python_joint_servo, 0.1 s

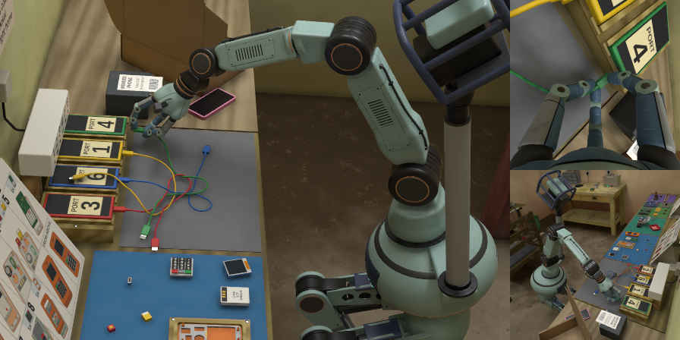R joints 19 14 90 29 31 22, 640 -154 41, 58 0 -81, 40 -87 29, 15, tips 0 -8 146, 25 15 146, -7 5 146. Torso joints 20. Base. Camera 556 1529 1227, -9 -79 -61, -99 5 9
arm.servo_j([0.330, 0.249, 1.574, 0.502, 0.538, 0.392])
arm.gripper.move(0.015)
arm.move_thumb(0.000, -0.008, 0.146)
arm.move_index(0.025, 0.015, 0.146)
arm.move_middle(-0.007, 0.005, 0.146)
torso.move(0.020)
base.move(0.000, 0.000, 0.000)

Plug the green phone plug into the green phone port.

arm.servo_j([0.332, 0.251, 1.571, 0.507, 0.541, 0.385])
arm.gripper.move(0.000)
arm.move_thumb(0.000, -0.002, 0.144)
arm.move_index(0.018, 0.010, 0.144)
arm.move_middle(0.002, -0.001, 0.141)
